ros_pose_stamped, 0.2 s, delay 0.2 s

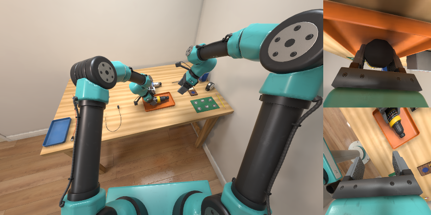R 600 -159 232, 2 54 -84, 97 -20 -10, 72. L 697 15 32, 11 -52 -85, 98 20 1, 52. Camera 48 -5 698, 65 -4 -76, -7 -100 0
right_pose: {position: {x: 0.5996, y: -0.1593, z: 0.2319}, orientation: {x: -0.752, y: -0.596, z: -0.183, w: 0.213}}
right_gripper: {position: 0.0718}
left_pose: {position: {x: 0.6972, y: 0.0146, z: 0.0317}, orientation: {x: 0.609, y: 0.744, z: -0.171, w: 0.217}}
left_gripper: {position: 0.0522}

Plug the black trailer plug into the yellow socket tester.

right_pose: {position: {x: 0.5996, y: -0.1593, z: 0.2320}, orientation: {x: -0.752, y: -0.596, z: -0.183, w: 0.213}}
left_gripper: {position: 0.0822}
